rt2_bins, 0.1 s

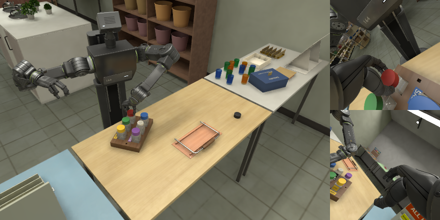R 400 -364 353, 38 32 -87, 67 55 50, 55, tips 12 6 104, 20 73 105, 5 73 105, -8 34 55, -18 33 50. L 372 -27 108, 0 0 -100, 91 41 0, 41, tips 12 -12 105, 20 -66 106, 5 -64 105, -9 -36 47, -18 -35 43. Base. Camera 1409 -392 970, -68 40 -61, 49 87 2

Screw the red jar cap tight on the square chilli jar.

0 128 128 128 128 128 128 83 128 128 128 128 128 128 128 128 128 128 128 128 128 128 128 128 128 128 128 128 128 117 128 129 128 128 127 128 128 127 128 128 128 128 128 128 128 128 128 128
